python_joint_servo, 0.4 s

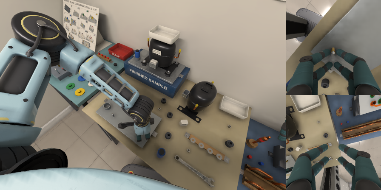R joints 71 104 -56 130 -77 98 -23, 315 -389 1035, 0 1 -100, -62 -79 -1, 24, tips 19 -20 131, 19 20 131, -19 20 131, -19 -20 131. L joints 106 20 -128 127 -97 55 126, 302 61 835, 0 0 -100, 92 38 0, 12, tips 19 14 131, 19 -15 131, -19 -9 130, -19 9 130. Torso joints 688. Base. Camera 124 15 1379, 58 13 -80, 22 -97 0
right.servo_j([1.236, 1.808, -0.982, 2.267, -1.338, 1.715, -0.407])
right.gripper.move(0.024)
right.move_thumb(0.019, -0.020, 0.131)
right.move_index(0.019, 0.020, 0.131)
right.move_middle(-0.019, 0.020, 0.131)
right.move_ring(-0.019, -0.020, 0.131)
left.servo_j([1.854, 0.351, -2.239, 2.208, -1.694, 0.958, 2.197])
left.gripper.move(0.012)
left.move_thumb(0.019, 0.014, 0.131)
left.move_index(0.019, -0.015, 0.131)
left.move_middle(-0.019, -0.009, 0.130)
left.move_ring(-0.019, 0.009, 0.130)
torso.move(0.688)
base.move(0.000, 0.000, 0.000)

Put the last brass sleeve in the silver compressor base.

right.servo_j([1.236, 1.806, -0.982, 2.266, -1.339, 1.716, -0.407])
right.move_index(0.019, 0.021, 0.131)
left.servo_j([1.906, 0.413, -2.149, 2.060, -1.483, 1.047, 1.681])
left.gripper.move(0.024)
left.move_thumb(0.019, 0.020, 0.131)
left.move_index(0.019, -0.021, 0.131)
left.move_middle(-0.019, -0.020, 0.131)
left.move_ring(-0.019, 0.020, 0.131)
